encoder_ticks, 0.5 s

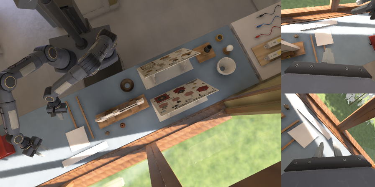R joints 13 37 -8 70 16 41 -96, 664 -356 272, 54 22 -81, 78 -50 39, 30. L joints -39 55 23 84 108 -52 -93, 477 -209 269, 55 -17 -82, -17 -98 8, 0. Torso joints 588. Base. Camera 619 288 1520, -13 3 -99, 25 97 0
2191,2473,1956,2843,2230,2515,956,30,1609,2675,2310,2998,3282,1455,986,0,588,0,0,2048

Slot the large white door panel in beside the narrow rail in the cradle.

2173,2524,1921,2903,2270,2403,1099,0,1654,2747,2266,2961,3249,1488,1011,0,588,0,0,2048
